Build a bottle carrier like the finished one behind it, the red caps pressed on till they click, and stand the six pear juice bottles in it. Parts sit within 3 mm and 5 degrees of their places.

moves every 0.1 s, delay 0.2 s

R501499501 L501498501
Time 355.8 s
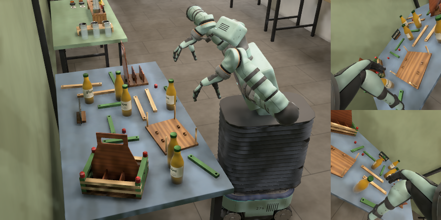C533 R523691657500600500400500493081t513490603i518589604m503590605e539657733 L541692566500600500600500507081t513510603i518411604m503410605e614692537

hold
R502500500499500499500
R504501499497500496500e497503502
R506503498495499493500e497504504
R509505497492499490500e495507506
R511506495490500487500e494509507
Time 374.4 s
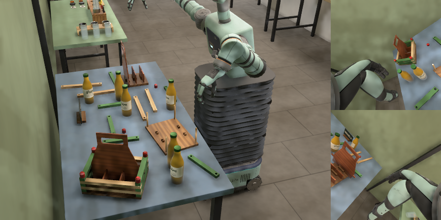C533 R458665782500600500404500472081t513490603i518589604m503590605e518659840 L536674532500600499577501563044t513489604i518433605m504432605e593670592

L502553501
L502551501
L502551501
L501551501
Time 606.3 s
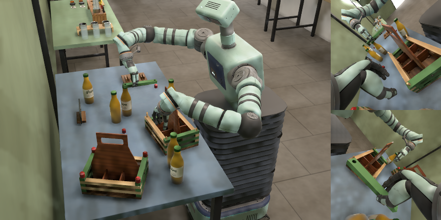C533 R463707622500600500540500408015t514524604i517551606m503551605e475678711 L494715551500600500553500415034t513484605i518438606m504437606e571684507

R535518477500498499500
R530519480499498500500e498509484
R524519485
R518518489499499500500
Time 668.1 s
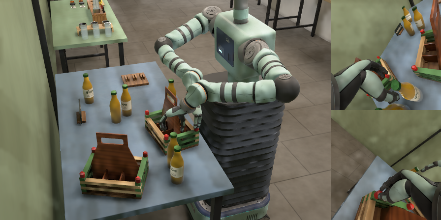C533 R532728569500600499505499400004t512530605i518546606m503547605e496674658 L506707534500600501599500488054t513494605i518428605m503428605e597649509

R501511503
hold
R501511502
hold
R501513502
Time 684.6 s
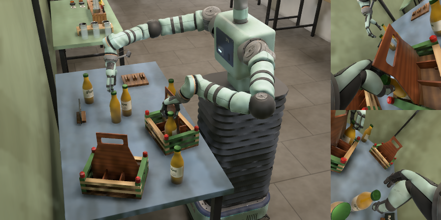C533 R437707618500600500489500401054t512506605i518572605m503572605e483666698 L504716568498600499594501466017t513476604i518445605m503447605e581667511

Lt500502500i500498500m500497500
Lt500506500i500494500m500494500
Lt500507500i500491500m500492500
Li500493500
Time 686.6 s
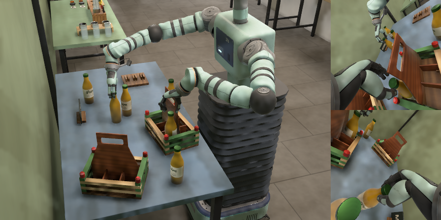C533 R437718618501600500489500401017t513525604i518555605m504554604e485672697 L504707567499600499594501466036t512485604i518436605m503436605e581661510

R501494501t501515496i500488497
R501491501t501514496i500489497m500496499
R501491501
Rt502516495i499489496
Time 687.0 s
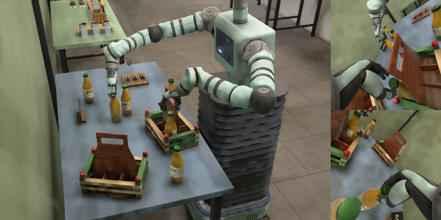C533 R437718618501600500489500401017t513524604i518555605m504554604e484672697 L503707567499600499594501466036t512485604i518436605m503436605e581661510

Rt501514496i499490497
Rt501513496
Rt502512496i499491497
hold
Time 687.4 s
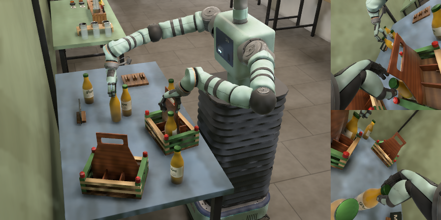C533 R437716618501600500489500401017t513524604i518554605m503554605e484671697 L504707567499600499594501466036t512485604i518436605m503436605e581661510

hold
Rm500497499
hold
Rt501513496i500490497
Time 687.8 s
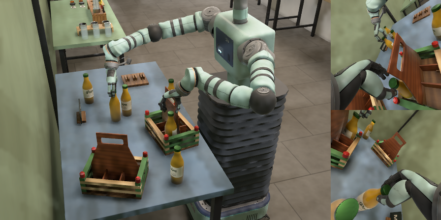C533 R437716618501600500489500401018t513524604i517555605m503553605e484671697 L503707567499600499594501466036t512485604i518436605m503436605e581661510

hold
hold
hold
hold
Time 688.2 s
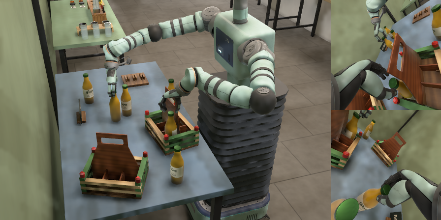C533 R437716618501600500489500401018t513524604i518555605m503553605e484671697 L504707567499600499594501466036t512485604i518436605m503436605e581661510

R503493499 L501490500500502500500t500505500i500495500m500495500
R505488497 L501481497500505500500t500509500i500491500m500491500
R510483491500499500500 L502475489500507500500
R516478484500498500500 L504474479500509500500
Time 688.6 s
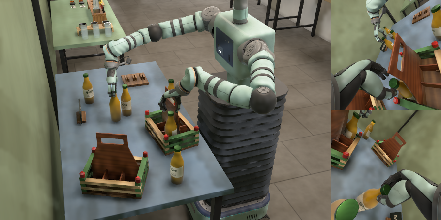C533 R437716618501600500488500401018t513524604i518554605m503553605e484671697 L503706567499600499594501465038t512486604i518435605m503435605e581660510

R523476475499497500500 L505479466500510500500
R528476469499497500500 L505488457500511500500
R531477465499497500500 L505497453500512500500
R533479463499497500500 L506503452500513499500
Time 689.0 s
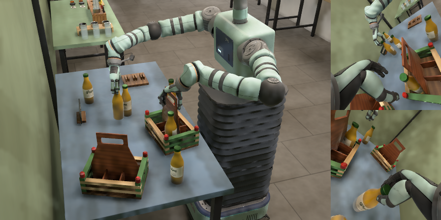C533 R443708611501600500491500400018t513524604i518554605m503553605e484667695 L504696558499600499588501453054t512493604i518427605m503427605e588651509

R534480463499497499500 L506506453500513499500
R535481465499497499500 L505508455499512500500
R538483468499497500500e503488479 L505509459499511500500
R542485472499497500500 L505509464499510500500
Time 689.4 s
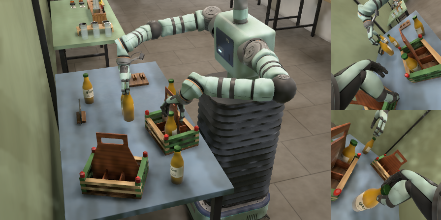C533 R457700594501600499496499400018t513524604i518554605m503553605e484663685 L506697536500600501578501438054t512494604i518427605m503427605e595649509

R543488479499497500500 L504510470499509500500
R543491486499497499500 L503510474499508499500
R541496494499497499500 L503511481499506499500
R537498500 L502511488499505500500
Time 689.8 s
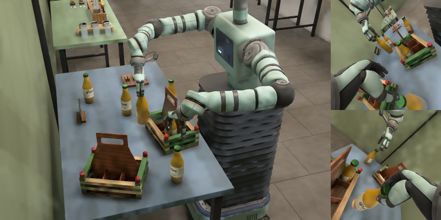C533 R475694581501600498500498400018t513524604i518555605m503553605e485658677 L508702519499600501568501426054t512494604i518427605m503427605e594654509

R531500505499498499500 L502506495
R526501508
R518501507500499500500 L501498502
R511500505
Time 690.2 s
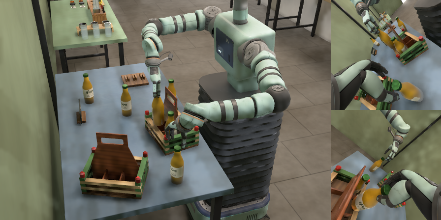C533 R491695580502600497503497400018t513524604i518554605m503553605e485658678 L509707513500600501562501421054t512494604i518427605m503427605e592658509

R506499503
hold
hold
R501497502
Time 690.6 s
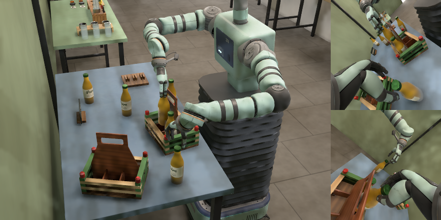C533 R496696582502600497504497400018t513524604i518554605m503553605e485658679 L509707513500600500562500421054t512494604i518427605m503427605e592658509

hold
hold
hold
hold
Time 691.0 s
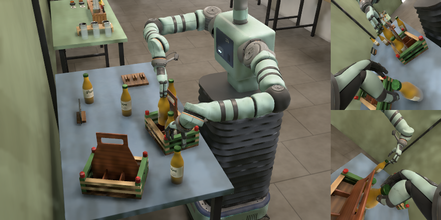C533 R496696582502600497504497400018t513524604i518554605m503553605e485658679 L509707513500600500562500421054t512494604i518427605m503427605e592658509

R501503502
R502510503499500500500
R502516504
R502520504499500501500
